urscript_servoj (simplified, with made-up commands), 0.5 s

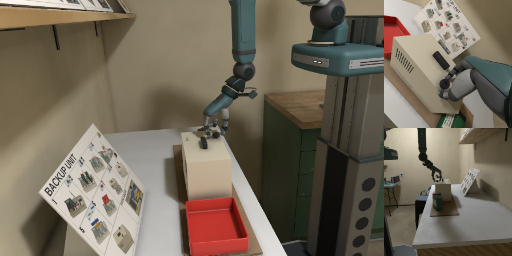R joints -2 51 131 -38 -2, 484 31 188, 0 -2 -100, 100 7 -1, 19, tips 15 23 124, 15 71 126, 7 43 74. Torso joints 952. Camera 785 1007 587, -20 -92 -35, -97 23 -5
servoj([-0.0407, 0.8832, 2.2889, -0.6708, -0.0345])
rq_move(205)
set_thumb([0.015, 0.023, 0.124])
set_index([0.015, 0.071, 0.126])
set_middle([0.007, 0.043, 0.074])
set_torso([0.952])

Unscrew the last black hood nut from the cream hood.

servoj([-0.0398, 0.8847, 2.2892, -0.6761, -0.0397])
rq_move(227)
set_thumb([0.015, 0.029, 0.124])
set_index([0.015, 0.064, 0.126])
